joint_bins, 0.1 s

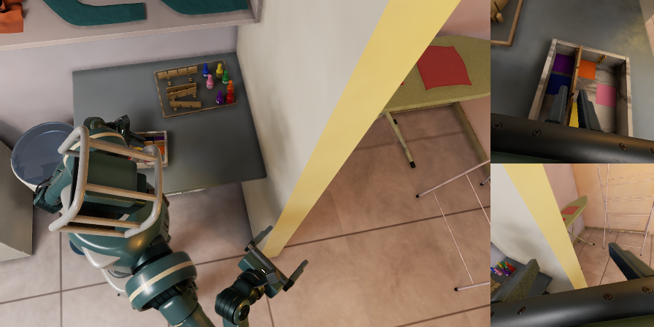R joints 23 66 41 142 -95 90 33, 353 -315 485, 91 24 -33, 24 -97 -5, 110. L joints -45 5 52 129 -105 76 -63, 207 386 45, 61 -31 -73, -44 -90 0, 17. Torso joints 484. Base. Camera 105 -404 1433, 27 32 -91, 85 -53 6

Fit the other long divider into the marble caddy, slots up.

128 128 128 128 128 128 128 255 127 129 130 132 130 130 132 40 128 128 128 128
